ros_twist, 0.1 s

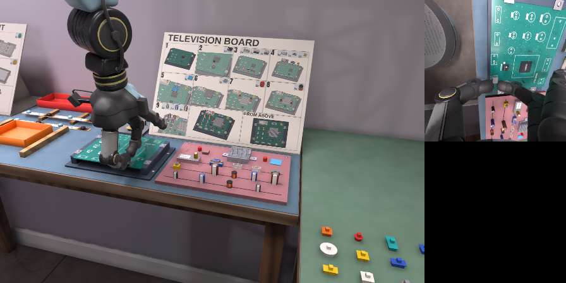R 559 -151 35, 17 -2 -99, 98 -10 17, 5, tips 0 -15 158, 30 120 161, 0 13 160, -30 125 157. Camera -27 -426 379, 89 14 -43, 16 -99 2

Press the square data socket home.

twist: {linear: {x: 0.001, y: 0.006, z: -0.008}, angular: {x: 0.04, y: 0.20, z: -0.01}}
gripper: {position: 0.000}
thumb: {thumb_x: 0.000, thumb_y: 0.015, thumb_z: 0.000}
index: {index_x: 0.000, index_y: 0.000, index_z: 0.000}
middle: {middle_x: 0.000, middle_y: -0.018, middle_z: 0.000}
ring: {ring_x: 0.000, ring_y: 0.000, ring_z: 0.000}
